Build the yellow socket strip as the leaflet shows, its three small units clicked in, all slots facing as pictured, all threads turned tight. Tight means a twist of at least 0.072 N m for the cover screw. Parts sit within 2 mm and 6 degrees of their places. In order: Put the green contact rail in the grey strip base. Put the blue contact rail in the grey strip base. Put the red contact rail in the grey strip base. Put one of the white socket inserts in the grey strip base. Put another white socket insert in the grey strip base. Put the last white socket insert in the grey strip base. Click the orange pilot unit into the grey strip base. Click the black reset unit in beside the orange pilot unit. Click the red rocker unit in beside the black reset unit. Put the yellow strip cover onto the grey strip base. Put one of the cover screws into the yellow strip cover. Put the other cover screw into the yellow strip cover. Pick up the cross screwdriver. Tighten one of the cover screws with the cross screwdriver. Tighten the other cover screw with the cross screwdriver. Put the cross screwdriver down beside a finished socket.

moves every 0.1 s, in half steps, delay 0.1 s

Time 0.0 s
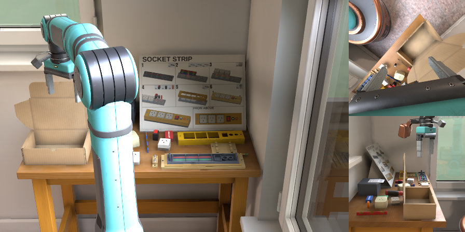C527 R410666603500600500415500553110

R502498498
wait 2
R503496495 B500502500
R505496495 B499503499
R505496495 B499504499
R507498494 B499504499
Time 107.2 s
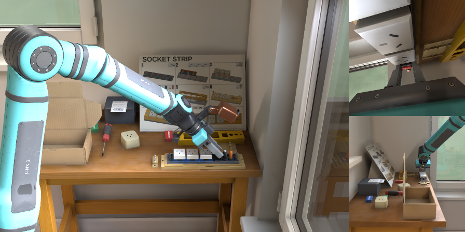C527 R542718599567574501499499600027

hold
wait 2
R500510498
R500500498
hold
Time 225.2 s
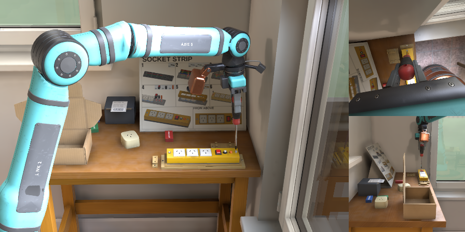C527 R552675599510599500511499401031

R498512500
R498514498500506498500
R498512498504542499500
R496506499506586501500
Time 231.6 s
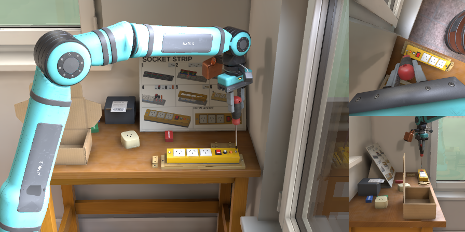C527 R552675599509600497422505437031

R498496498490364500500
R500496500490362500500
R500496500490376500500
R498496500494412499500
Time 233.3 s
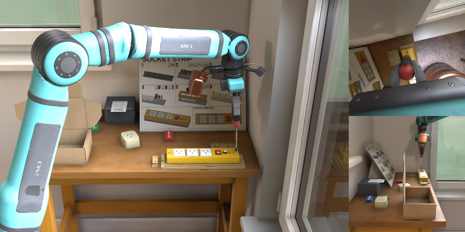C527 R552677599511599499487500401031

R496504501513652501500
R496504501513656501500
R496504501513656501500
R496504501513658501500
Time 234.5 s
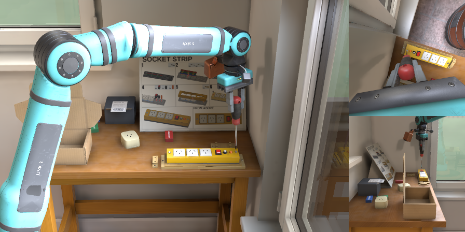C527 R552675599509600497426505433031

R498498500490352500500
R498500500490372500500
R498504498494400499500
R498510498496436499500
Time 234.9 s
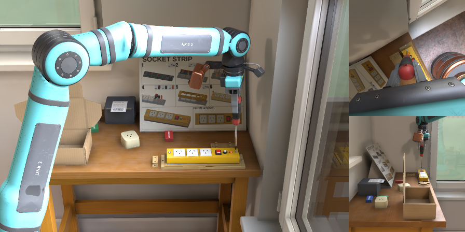C527 R552676599510600499483501401031

R498514498498472498500
R498512500502526498500
R496508501504578499500
R496504501508618500500
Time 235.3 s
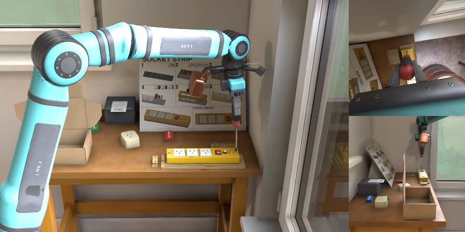C527 R552677599511599500506499400031

R498504500511640502500
R498504500513652501500
R496504501513656501500
R496504501513658501500
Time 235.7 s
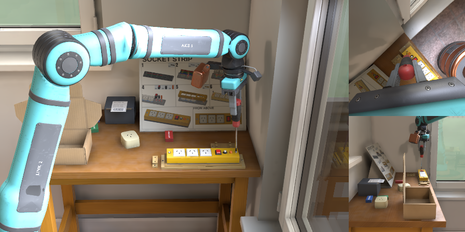C527 R552677599510599497445503417031

R496504501512658499500
R496500501510626500500
R496488501506558501500
R498482500500480500500
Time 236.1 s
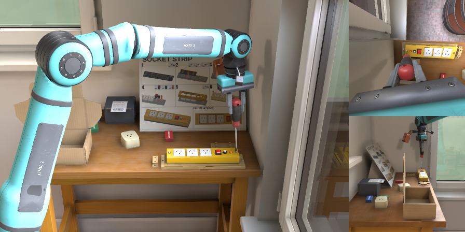C527 R552678599507600495402506481031

R498480500496416501500
R496484499494378499500
R498490498490360500500
R498496498490352500500
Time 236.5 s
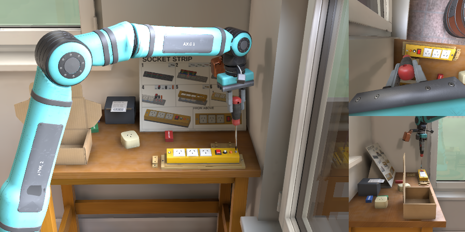C527 R552676599508600497409506459031

R498496500490348500500
R498496500490350500500
R498500500490370500500
R498504500492398500500
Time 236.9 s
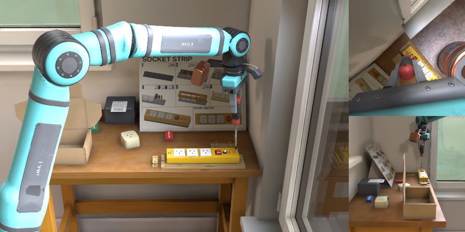C527 R552676599510600499464502407031

R498510500494434499500
R498514498498466498500
R498512498502518500500
R498508498506572499500
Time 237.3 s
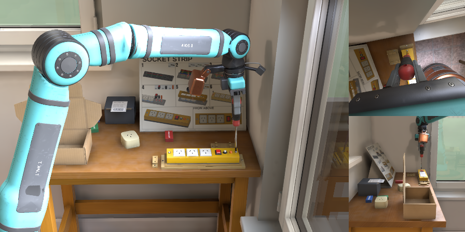C527 R552677599510599500508499400031

R496504501508616500500
R496504501510640500500
R496504501510650500500
R496504501513656501500
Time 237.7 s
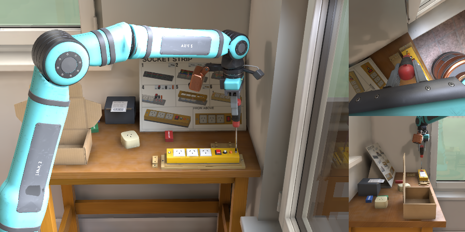C527 R552678599511599498464502407031

R498504500513658501500
R498504500513658501500
R498500500510632500500
R496490501506564499500
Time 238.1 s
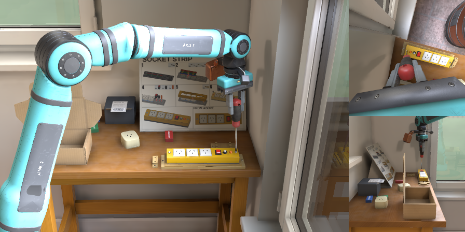C527 R552678599508600496408506462031

R496482501500490500500
R496480499496426499500
R496482499494390499500
R498490498492370500500
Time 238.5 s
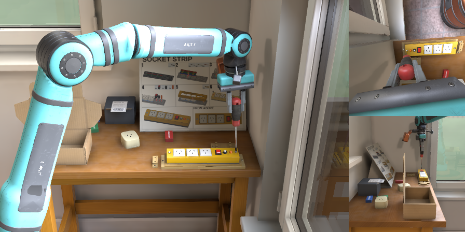C527 R552676599507600496403506477031

R498496500492364500500
R500496500490360500500
R500496500490360500500
R498496498490360500500
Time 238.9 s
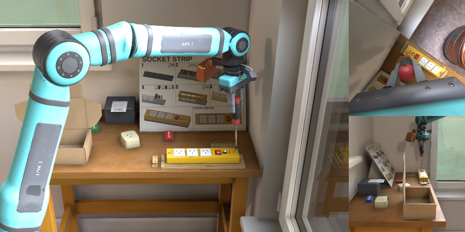C527 R552676599510599498440504420031

R498496500490374500500
R498496500494412499500
hold
hold
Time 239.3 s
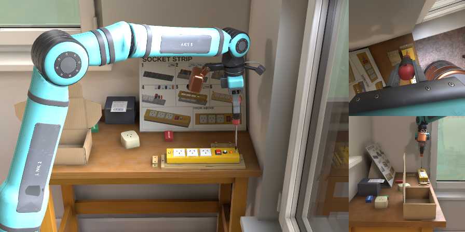C527 R552676599510599500502500400031

R498496498
hold
R498496498500498500500
hold
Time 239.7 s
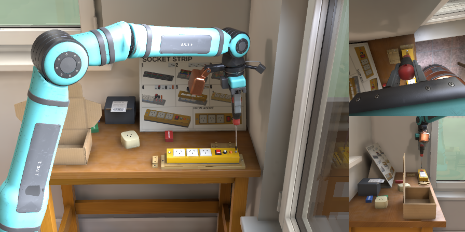C527 R552676599511599500510499401031

hold
hold
R496500499
R496506499
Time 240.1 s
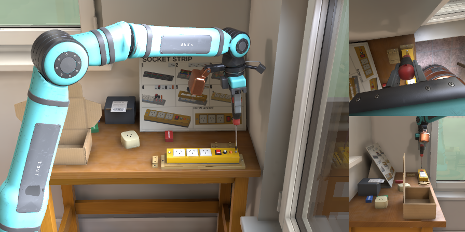C527 R552675599510599500511499401031

R496512499
R498516498500506500500
R498512498502542500500
R496506501506586499500
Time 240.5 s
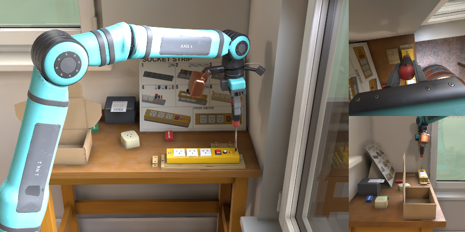C527 R552678599511599500507499400031

R496504501508624500500
R496504501510644500500
R496504501513652501500
R496504501513656501500
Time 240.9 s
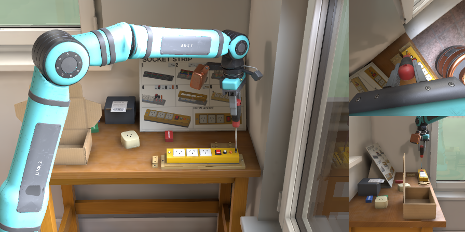C527 R552678599510599497452503413031

R496504501513656501500
R497504503513658501500
R497498503510618500500
R498488500504550501500
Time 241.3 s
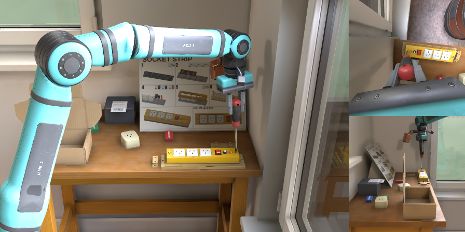C527 R552678599508600496403506475031

R498482500500472500500
R498480498496410499500
R496484499494374499500
R498490498490358500500
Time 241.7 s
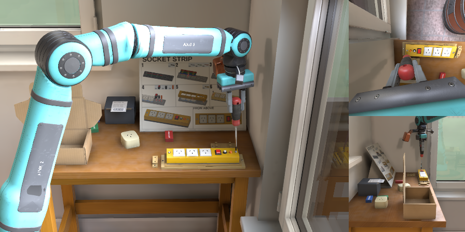C527 R552676599508600497410506457031

R498496500490352500500
R500496500488350501500
R498496500490352500500
R498500498490372500500
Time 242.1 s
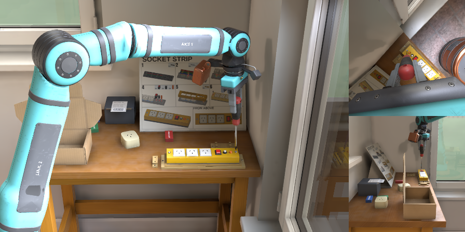C527 R552676599510600498457503410031

R498506500492400500500
R498510498496438499500
R498514500498472498500
R498512498502526500500
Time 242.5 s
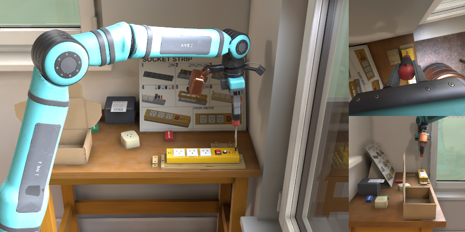C527 R552677599510599500507499400031

R496508499504576499500
R496504501508618500500
R496504501510642500500
R496504501511652502500
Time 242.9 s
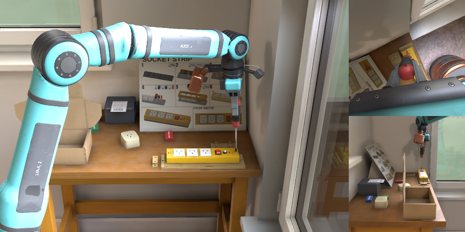C527 R552678599511599498471501404031

R496504501513656501500
R496504501513658501500
R496504501512658499500
R496500501510626500500
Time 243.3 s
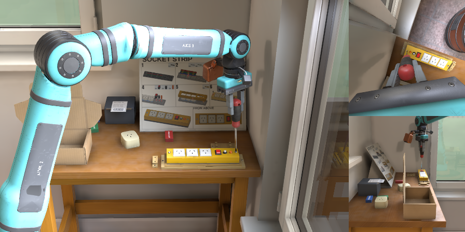C527 R552678599508600496411506455031

R498488500506556501500
R498482500500480500500
R498480500496416501500
R496484499494378499500
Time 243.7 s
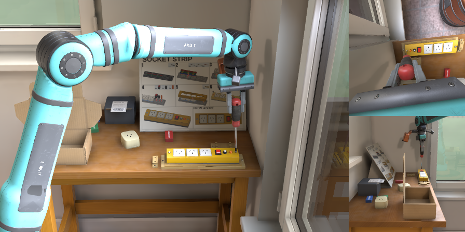C527 R552677599507600496402506482031

R498490498490360500500
R498496498490352500500
R500496500490350500500
R498496500490350500500
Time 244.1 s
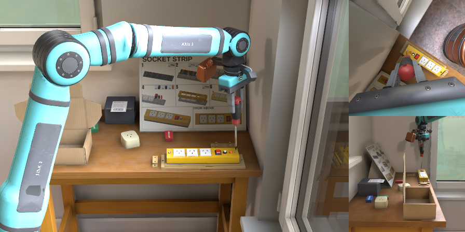C527 R552676599509600498438504422031

R498500500490370500500
R498504500492396500500
R498510498494434499500
R498514498498466498500
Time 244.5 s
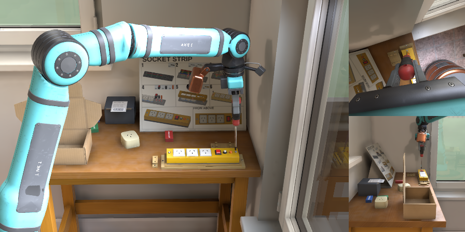C527 R552676599510599500500500400031

R498512498502520498500
R498508498504572499500
R496504501508616500500
R498504500511640502500
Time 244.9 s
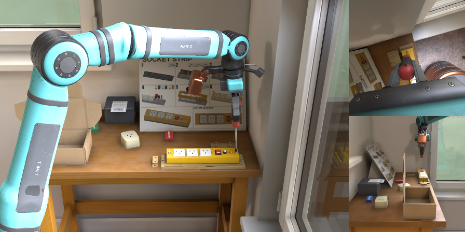C527 R552678599511599499490500401031

R496504501510650500500
R496504501512656499500
R496504501512658499500
R496504501513658501500
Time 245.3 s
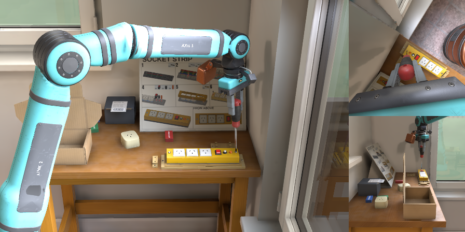C527 R552678599509599496424505436031

R498500500510632500500
R498490500506564501500
R498482500500490500500
R496480501496426499500
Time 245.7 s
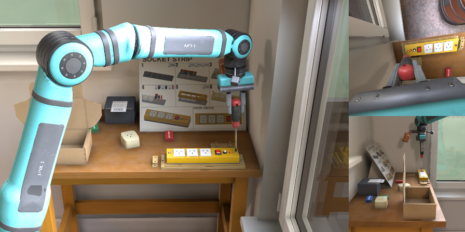C527 R552678599506600496401506490031

R496482499494388499500
R496490499492370500500
R498496498490364500500
R500496500490362500500
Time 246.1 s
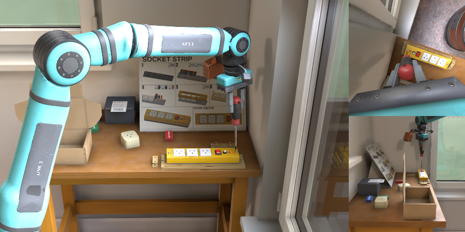C527 R552676599509600497420505440031

R500496500490360500500
R500496500490360500500
R498496498492374500500
R498496498494412499500
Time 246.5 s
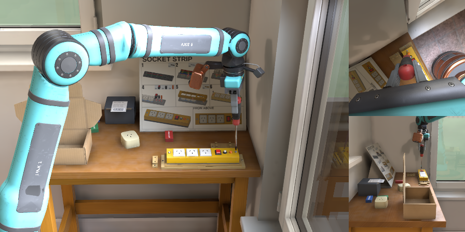C527 R552676599510599499481501402031

hold
hold
hold
hold
